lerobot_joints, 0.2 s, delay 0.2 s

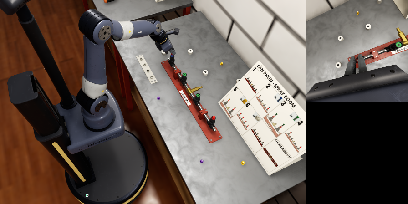R joints -23 21 96 -23 37 -137, 534 140 145, 51 -5 -86, -9 -100 0, 11. Torso joints 473. Base. Camera 57 -695 1130, 22 50 -84, 92 -40 0
{"j1.pos": -22.5, "j2.pos": 21.3, "j3.pos": 96.1, "j4.pos": -23.3, "j5.pos": 36.9, "j6.pos": -136.6, "grip.pos": 10, "t1.pos": 472.7, "forward.pos": 0.0, "left.pos": 0.0, "turn_left.pos": 0.0}

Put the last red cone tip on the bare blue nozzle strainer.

{"j1.pos": -22.3, "j2.pos": 21.6, "j3.pos": 96.0, "j4.pos": -23.3, "j5.pos": 36.6, "j6.pos": -136.7, "grip.pos": 7, "t1.pos": 472.7, "forward.pos": 0.1, "left.pos": -0.2, "turn_left.pos": 0.0}
